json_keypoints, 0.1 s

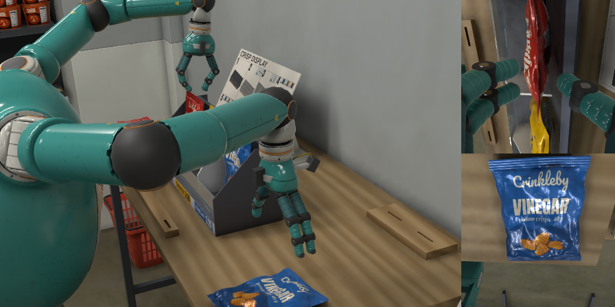R 414 -380 117, 0 0 -100, 10 -99 -1, 126, tips 0 -86 139, 12 85 140, -12 85 140. L 495 325 216, -14 5 -99, 99 -7 -14, 31, tips 0 25 146, 12 -23 146, -12 -23 146. Base. Camera 0 -1310 672, 31 88 -36, 93 -36 -7
{"right": {"points": [414.3, -380.3, 237.5, 406.3, -307.0, 117.9, 421.4, -452.3, 117.1], "thumb": [0.0, -85.6, 139.0], "index": [11.5, 85.2, 139.8], "middle": [-11.5, 85.2, 139.9]}, "left": {"points": [511.9, 318.9, 334.3, 520.5, 323.0, 212.0, 470.5, 326.6, 219.1], "thumb": [0.0, 24.8, 145.6], "index": [11.5, -23.0, 146.3], "middle": [-11.5, -22.8, 146.2]}, "base": [0.0, 0.0, 0.000]}

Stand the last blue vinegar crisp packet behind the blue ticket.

{"right": {"points": [411.1, -380.8, 231.0, 403.2, -307.4, 111.4, 418.5, -452.7, 110.6], "index": [11.5, 86.2, 139.5], "middle": [-11.5, 85.1, 140.0]}, "left": {"points": [511.7, 319.0, 334.0, 519.9, 323.1, 211.8, 470.7, 326.7, 218.8], "thumb": [0.0, 24.6, 145.6], "index": [11.5, -23.4, 145.9], "middle": [-11.5, -22.6, 146.2]}, "base": [0.1, 0.0, 0.000]}
